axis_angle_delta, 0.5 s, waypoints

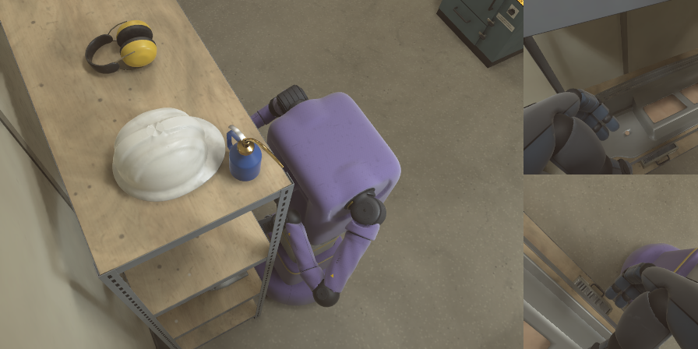R 314 -418 784, 74 8 -66, -67 0 -75, 60, tips 17 2 106, 26 78 107, 7 78 107. L 300 18 1040, -20 -45 -87, -98 2 21, 36, tips 17 -14 106, 26 -66 107, 7 -66 107. Camera 702 576 2762, -26 -38 -89, -88 48 5

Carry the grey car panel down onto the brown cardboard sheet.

right position: -5.2 -0.4 5.6; rotation: 0.49 0.63 0.60 3.7; gripper: 6.1; thumb: 0.0 0.0 0.0; index: 0.0 0.0 0.0; middle: 0.0 0.0 0.0
left position: 0.0 0.0 0.0; gripper: 3.6; thumb: 0.0 0.1 0.0; index: 0.0 0.0 0.0
